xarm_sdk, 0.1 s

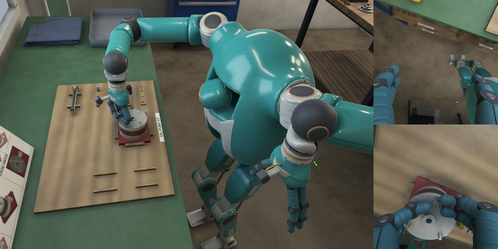R 435 -150 88, 0 0 -100, 20 -98 0, 13, tips 0 -16 129, 12 14 130, -12 14 131. L 233 399 265, 1 0 -100, 0 -100 0, 126, tips 0 75 145, 12 -74 147, -12 -74 147. Base. Camera 602 619 822, -36 -62 -69, -90 43 7
right.set_servo_cartesian([434.6, -149.6, 88.4, -179.8, -0.2, 11.3])
right.set_gripper_position(85)
right.move_thumb(0.0, -15.7, 128.9)
right.move_index(11.5, 13.6, 130.2)
right.move_middle(-11.5, 14.3, 130.8)
left.set_servo_cartesian([233.1, 398.9, 264.7, -179.8, -0.6, 0.0])
left.set_gripper_position(850)
left.move_thumb(0.0, 75.1, 145.4)
left.move_index(11.5, -74.0, 146.5)
left.move_middle(-11.5, -74.0, 146.5)
base.move(0.0, 0.0, 0.0)

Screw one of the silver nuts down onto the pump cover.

right.set_servo_cartesian([433.5, -151.3, 89.4, -179.8, -0.3, 35.8])
right.set_gripper_position(82)
right.move_thumb(0.0, -15.7, 129.9)
right.move_index(11.5, 13.2, 130.0)
right.move_middle(-11.5, 13.7, 130.8)
left.set_servo_cartesian([233.1, 398.9, 264.9, -179.8, -0.6, 0.0])
base.move(0.0, -0.1, 0.0)
